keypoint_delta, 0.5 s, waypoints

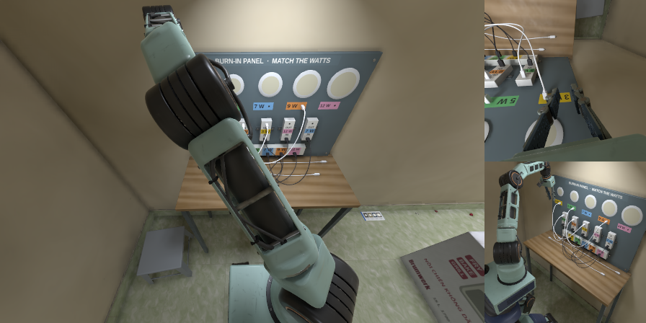R -228 315 620, -11 93 36, -96 0 -28, 28. Base. Camera 684, 0 72 69, 100 0 0

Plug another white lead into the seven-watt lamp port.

R478566486473501501480501467 B500500500
